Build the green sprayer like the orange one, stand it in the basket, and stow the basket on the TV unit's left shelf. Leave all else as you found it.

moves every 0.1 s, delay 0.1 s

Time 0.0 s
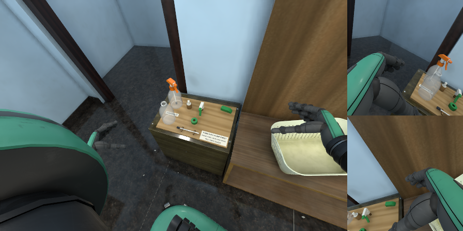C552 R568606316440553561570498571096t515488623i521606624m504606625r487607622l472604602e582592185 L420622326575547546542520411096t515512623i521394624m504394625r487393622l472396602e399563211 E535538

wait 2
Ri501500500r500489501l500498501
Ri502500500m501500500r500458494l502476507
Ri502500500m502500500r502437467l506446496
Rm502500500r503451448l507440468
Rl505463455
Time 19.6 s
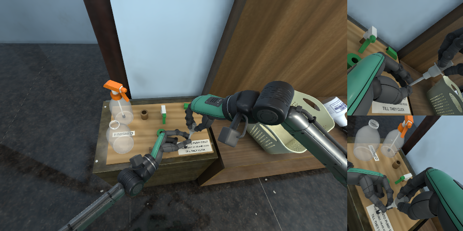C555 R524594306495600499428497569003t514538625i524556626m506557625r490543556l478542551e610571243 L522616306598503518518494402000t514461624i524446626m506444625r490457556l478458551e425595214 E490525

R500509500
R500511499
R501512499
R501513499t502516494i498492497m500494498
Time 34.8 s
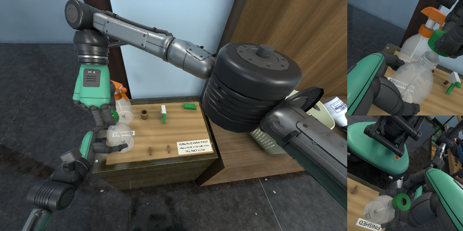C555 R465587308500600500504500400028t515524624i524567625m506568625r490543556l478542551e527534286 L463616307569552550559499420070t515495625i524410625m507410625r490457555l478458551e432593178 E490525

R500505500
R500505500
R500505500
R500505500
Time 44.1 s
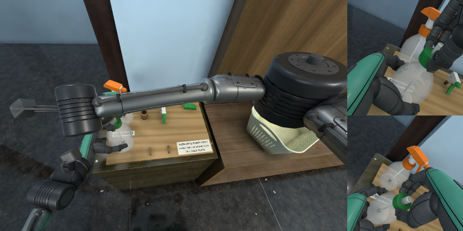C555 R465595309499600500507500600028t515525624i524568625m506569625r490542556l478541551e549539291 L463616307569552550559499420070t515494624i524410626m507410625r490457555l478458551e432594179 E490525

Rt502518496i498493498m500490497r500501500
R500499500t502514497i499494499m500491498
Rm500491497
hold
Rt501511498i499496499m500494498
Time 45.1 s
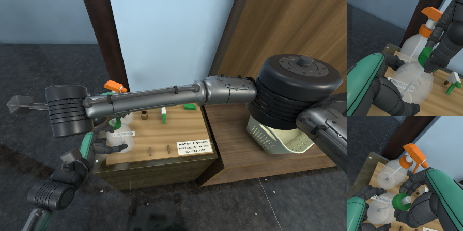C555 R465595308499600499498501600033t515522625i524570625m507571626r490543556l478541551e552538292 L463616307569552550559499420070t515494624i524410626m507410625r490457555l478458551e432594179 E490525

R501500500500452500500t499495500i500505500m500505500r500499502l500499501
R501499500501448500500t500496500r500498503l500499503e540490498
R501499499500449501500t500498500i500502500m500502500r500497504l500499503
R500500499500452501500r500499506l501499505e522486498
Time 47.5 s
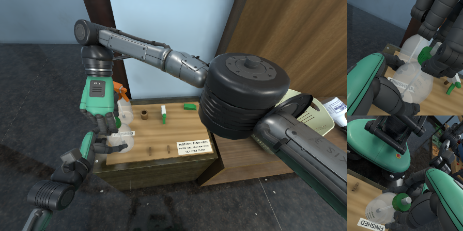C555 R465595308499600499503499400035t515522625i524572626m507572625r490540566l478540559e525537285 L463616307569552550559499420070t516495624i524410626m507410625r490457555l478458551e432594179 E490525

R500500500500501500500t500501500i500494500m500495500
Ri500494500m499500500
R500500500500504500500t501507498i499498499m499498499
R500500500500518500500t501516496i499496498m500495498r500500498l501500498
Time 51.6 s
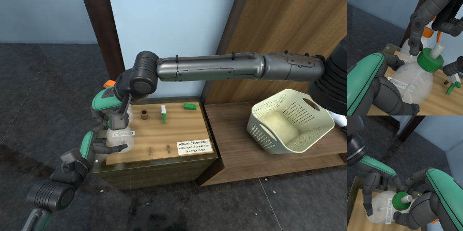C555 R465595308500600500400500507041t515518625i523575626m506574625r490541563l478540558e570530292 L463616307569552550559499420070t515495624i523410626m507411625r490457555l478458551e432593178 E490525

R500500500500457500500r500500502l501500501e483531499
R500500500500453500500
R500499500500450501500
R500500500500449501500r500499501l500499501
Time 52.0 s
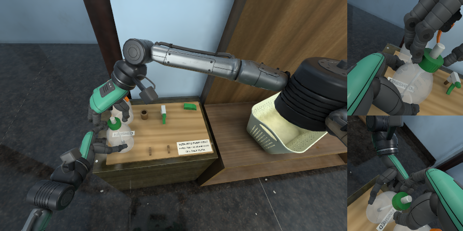C555 R465595308499600499418499443041t515518625i523575626m506574625r490541565l479540559e558541291 L463616307569552550559499420070t515495624i523410626m507411625r490457555l478458551e431594179 E490525

R500500500501448500500e444497497
R499500500501448500500
R499499500501450500500
R500500500501456499500 Lt501479499
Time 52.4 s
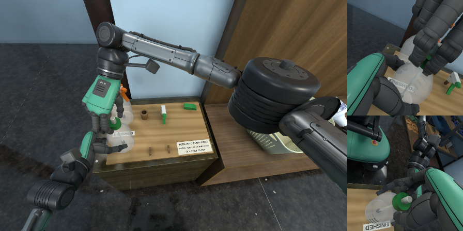C555 R465595308498600498480498402041t515518625i523575626m506574625r490540566l479539560e534540288 L463616307569552550559499420070t515495624i523410626m507411625r490457555l478458551e432594179 E490525

R501499501501474499500
hold
hold
R500500500
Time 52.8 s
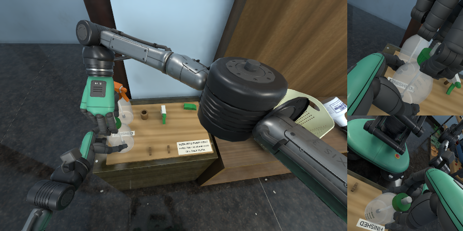C555 R465595308498600498503498400041t515518625i523575626m506574625r490540566l479539560e526538285 L463616307569552550559499420070t515495624i523410626m507411625r490457555l478458551e431594179 E490525

R500500500501500499500t500504500i500496500m501497500
R500500500t500506500i500494500m501495500
Ri500494500m500495500
Rt500505500i500494500m500495500
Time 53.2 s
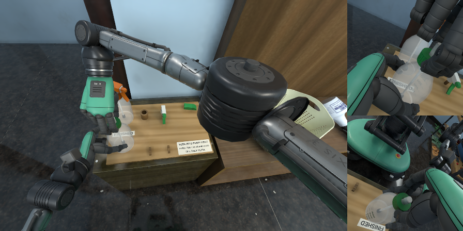C555 R465595308499600499503499400032t515523625i524570626m507570625r490540566l479539560e525538285 L463616307569552550559499420070t515495624i523410626m507411625r490457555l478458551e431594179 E490525

Rt500500499i500494500m500499500
R500500500500501500500t500506499i500497499m500497499l500500499
R500500500500505500500t501515497i499494498m500494498r500500498l501500498
R500500500500518500500t502523494i499491497m499490496r500500497l501500497e523501510
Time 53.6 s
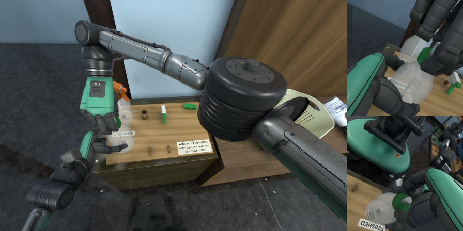C555 R465595308499600499500499400029t515524624i524568626m507569625r490540565l479539559e526538285 L463616307569552550559499420070t515495624i523410626m507411625r490457555l478458551e432594179 E490525

R500500500500531500500i499490497r500500497
R501500501500541500500t503522494i498488497m499488496r500500497l501500497
R500500500500546500500r500500497e556506510
R500500500500548501500r500500497l501501498
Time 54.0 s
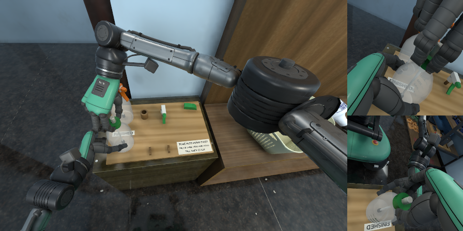C555 R465595308500600499447499415028t515525624i524567625m506568625r490540561l479539555e546540291 L463616307569552550559499420070t515495624i523410626m507410625r490457555l478458551e431593178 E490525

R501500500500549501500m500489497r500500497l500500498
R501500500500549501500e547494501
R500500500500548500500r500501498l500500498
R500500500500544500500
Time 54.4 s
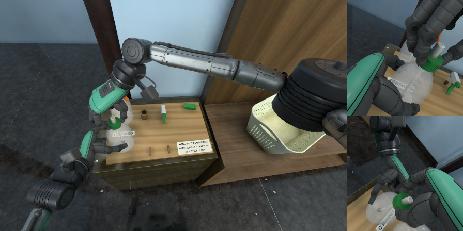C555 R465596308500600500404500472028t515525624i524567626m506568625r491540559l479539553e565538291 L463616307569552550559499420069t515494624i524410626m507410625r490457555l478458551e431594179 E490525

R500500500500540501500e519480500
R500500500500537501500r499501499l500501499
R500500500500535500500
R500500500500530500500
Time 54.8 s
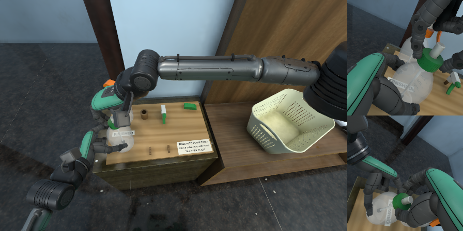C555 R465595308499600500404499527028t515525624i524567626m506568626r490541557l479540552e571530291 L463616307569552550559499420070t515495624i524410626m507410625r490457555l478458551e431593179 E490525

R500500500500524500500r500501499l500501499
R500500500500521500500
R500500500500519500500e494500501
R500500501500519500500r500501499l500501500
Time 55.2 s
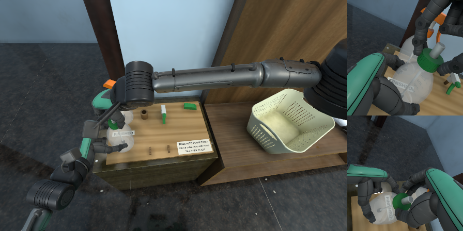C555 R465595308499600500417499556028t515525624i524567626m506568626r490542556l478541551e569531292 L463616307569552550559499420070t515495624i524410626m507410625r490457555l478458551e431593178 E490525

R500499501500519500500
R500499500500519500500
R500500500500518500500
R500500500500518500500e488501501
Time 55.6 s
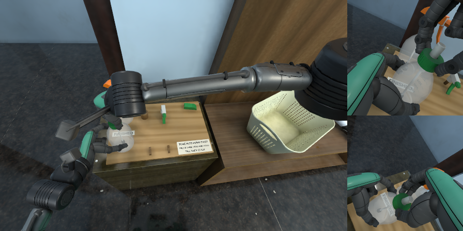C555 R465595308499600500436499577028t513525624i524567626m506568626r490543556l478542551e566532292 L463616307569552550559499419070t515495624i524410626m507410625r490457555l478458551e431593179 E490525

R500500500500519500500
R500500500500519500500t507522494m500489496
R500500500500519500500 Lt502480499i499510500
R501500501500516499500t510522493i498490497m499488495
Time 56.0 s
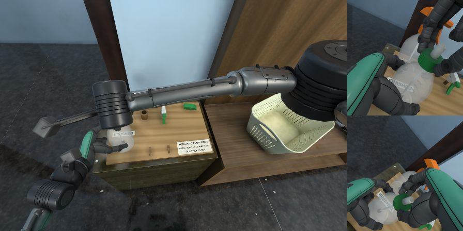C555 R465596308499600500459499591027t510525624i524566625m507569626r490543556l478542551e560534292 L463616307569552550559499419070t515495624i524410626m507410625r490457555l478458551e431594179 E490525

R501500500500511499500
R500500500500508500500t512523493e493498500
R500500500500507500500
R501499500500498500500t514523494 L500500500500500500500
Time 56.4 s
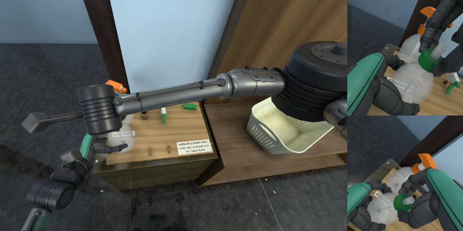C555 R465596309499600501471499596027t509525624i524565625m507569625r490543556l478542551e557534293 L463616307569552550559499419070t515495624i524410626m507410625r490457555l478458551e431594179 E490525

hold
R500500500t515523493
hold
hold
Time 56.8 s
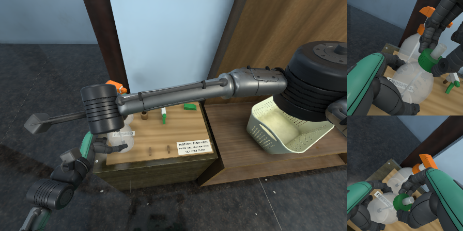C555 R465596308499600500467499594028t512524624i524565625m507569625r490543556l478542551e558534293 L463616307570552549558499419069t515495624i524410626m507410625r490457555l478458551e430593179 E490525

Rt508513498i499495499m499493498
R501499500500500500500t497501500i500499500m500499500
Rt497499500i500501500m500501500
R500497500500499500500t498499500i500502500m500501500
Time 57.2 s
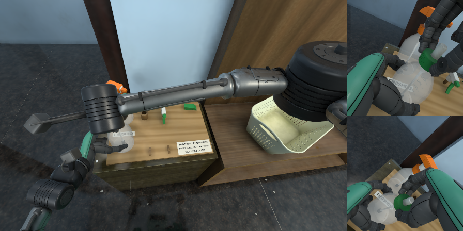C555 R465596308499600500466499594030t512523624i524566625m506570626r490543556l478542551e558534293 L464616307570552549558499419069t516495624i524410625m507411625r490457555l478458551e430594179 E490525

R500488500500493499500t499498500i500503500m500502500
R501479500500486499500t499497500i500503500m500502500
R502474501500483500500t501494500i500508500m500506500r500498502l500499501
R504474503500483500500t502496500m500504500r500498506l500500503
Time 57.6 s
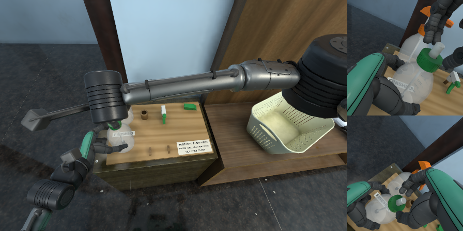C555 R465588309500600500451499587038t511520624i524571626m506574626r490542556l478542551e563530293 L463617307569552550559499419069t516495624i524410625m507411625r490457555l478458551e431594179 E490525

R511477511500483500500t503498500r500500505l500499504
R519481518500482500500r500500503l501498506
R523485522500482500500t502500500r500500502
R524489523500482500500r500500502
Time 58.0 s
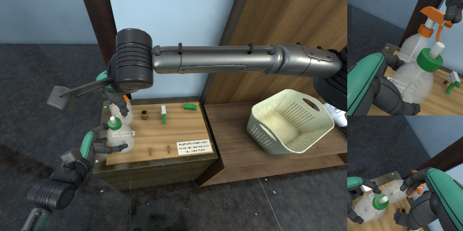C555 R472580315499600501430499571043t514518624i524576626m506576626r490541562l478539557e575527291 L463616307569552550559499419069t516495624i524410625m507411625r490457555l478458551e431594179 E490525

R525495524500482500500i499500500r500500502l500500502
R525502525499483500500r500500502
R525510523499483500500r500500502e517505494
R523515522500482500500r500500502
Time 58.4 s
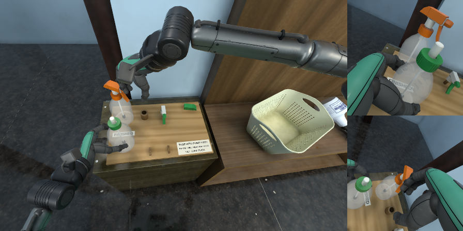C555 R481580325499600499415500553043t515518625i523576626m506576626r490541564l478539559e583527288 L463616307569552550559499419069t516495624i524410625m507411625r490457555l478458551e431593179 E490525

R521520520501482500500 L500499500
R519523518500482500500r500499501
R518526517500482500500
R516527516501482500500
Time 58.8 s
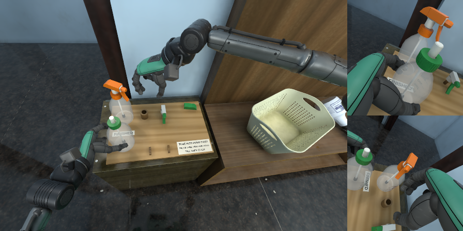C555 R491590334499600499403499526043t515518625i523576626m506576626r490540566l478539559e586534286 L463616307569552550559499419069t516495624i524410625m507411625r490457555l478458551e431593179 E490525

R516528515501482500500
R515528514500481500500
R514529513500482499500
R512528512501483500500
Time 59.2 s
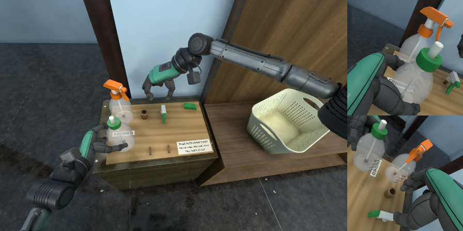C555 R498602340499600499400499499043t515518625i523576626m506576626r490540566l478539559e582543286 L463616307569552550559499419069t516495624i524410625m507411625r490457555l478458551e431593179 E490525

R508525508501488500500e485510502
R504522503500493500500 Lt500479498
R501512500
hold
